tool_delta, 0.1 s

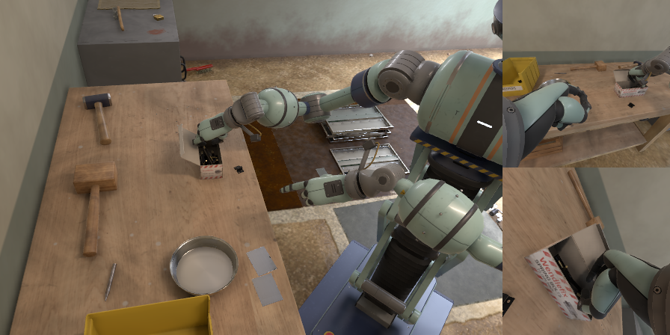R -87 780 942, -17 87 46, -94 -2 -33, 7, tips 18 32 106, 18 63 108, 6 44 74, -10 40 66. L 187 692 665, -16 82 56, 96 0 27, 0, tips 33 -78 94, 28 -110 122, 5 -40 64, -10 -38 59. Camera 834, 4 68 73, 100 -6 0

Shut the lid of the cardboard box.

R496500495500502501501t500500500i501499500m500500501r500500499 Lt500500500i500500500m500500500r500501500
